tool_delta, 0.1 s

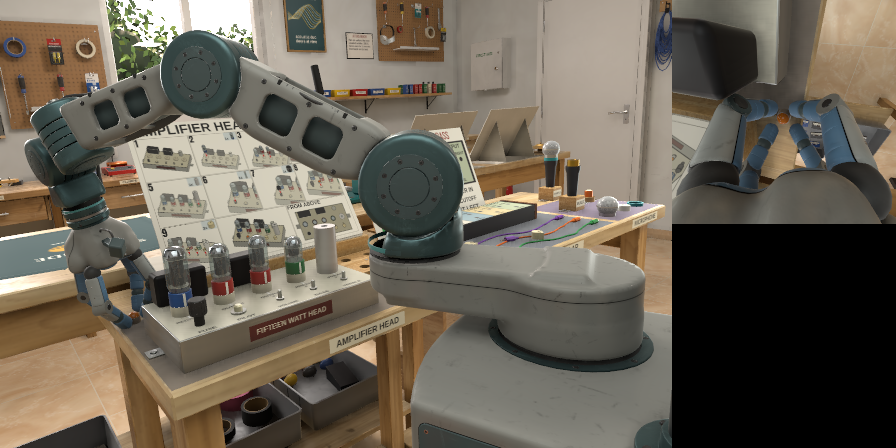R -353 284 739, 15 97 16, -99 14 8, 30, tips 0 -24 158, 23 0 157, 0 24 157, -25 0 158. Base. Camera 306, -1 22 98, 100 7 0

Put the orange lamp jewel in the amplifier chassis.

R500500501497504497501t500500500i502500500m500501500r500500500 B500500500
